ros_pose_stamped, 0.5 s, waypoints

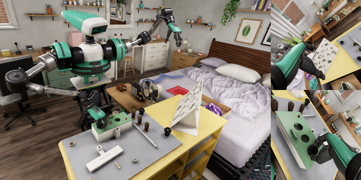R 402 -123 909, 0 -1 -100, 87 49 0, 32, tips 15 22 124, 24 69 126, 6 68 124, -10 43 56, -22 42 51. L 368 469 1358, 0 0 -100, -100 0 0, 96, tips 15 12 123, 24 -105 124, 6 -106 125, -10 -40 66, -21 -39 59. Base. Camera 1116 -424 1583, -69 54 -48, 59 80 6
right_pose: {position: {x: 0.4017, y: -0.1225, z: 0.9085}, orientation: {x: 0.504, y: 0.864, z: -0.003, w: 0.001}}
right_gripper: {position: 0.0315}
right_thumb: {thumb_x: 0.0152, thumb_y: 0.0217, thumb_z: 0.1244}
right_index: {index_x: 0.0241, index_y: 0.0687, index_z: 0.1255}
right_middle: {middle_x: 0.0057, middle_y: 0.0679, middle_z: 0.1240}
right_ring: {ring_x: -0.0102, ring_y: 0.0427, ring_z: 0.0561}
right_little: {little_x: -0.0219, little_y: 0.0417, little_z: 0.0507}
left_pose: {position: {x: 0.3684, y: 0.4689, z: 1.3584}, orientation: {x: -0.707, y: 0.708, z: -0.001, w: 0.002}}
left_gripper: {position: 0.0960}
left_thumb: {thumb_x: 0.0151, thumb_y: 0.0123, thumb_z: 0.1230}
left_index: {index_x: 0.0239, index_y: -0.1054, index_z: 0.1244}
left_middle: {middle_x: 0.0059, middle_y: -0.1062, middle_z: 0.1253}
left_ring: {ring_x: -0.0098, ring_y: -0.0398, ring_z: 0.0659}
left_little: {little_x: -0.0209, little_y: -0.0385, little_z: 0.0592}
base: {forward: 0.0000, left: 0.0000, turn_left: 0.000}

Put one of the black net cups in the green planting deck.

right_pose: {position: {x: 0.4017, y: -0.1226, z: 0.9082}, orientation: {x: 0.504, y: 0.864, z: -0.003, w: 0.001}}
right_gripper: {position: 0.0449}
right_thumb: {thumb_x: 0.0150, thumb_y: 0.0139, thumb_z: 0.1245}
right_index: {index_x: 0.0242, index_y: 0.0804, index_z: 0.1256}
right_middle: {middle_x: 0.0057, middle_y: 0.0768, middle_z: 0.1250}
right_ring: {ring_x: -0.0102, ring_y: 0.0426, ring_z: 0.0591}
right_little: {little_x: -0.0219, little_y: 0.0407, little_z: 0.0537}
left_pose: {position: {x: 0.3687, y: 0.4689, z: 1.3584}, orientation: {x: -0.707, y: 0.708, z: -0.001, w: 0.002}}
left_thumb: {thumb_x: 0.0150, thumb_y: 0.0120, thumb_z: 0.1231}
left_index: {index_x: 0.0231, index_y: -0.1057, index_z: 0.1242}
left_middle: {middle_x: 0.0060, middle_y: -0.1062, middle_z: 0.1253}
left_ring: {ring_x: -0.0099, ring_y: -0.0398, ring_z: 0.0656}
left_little: {little_x: -0.0212, little_y: -0.0387, little_z: 0.0596}
base: {forward: 0.0000, left: 0.0001, turn_left: 0.000}
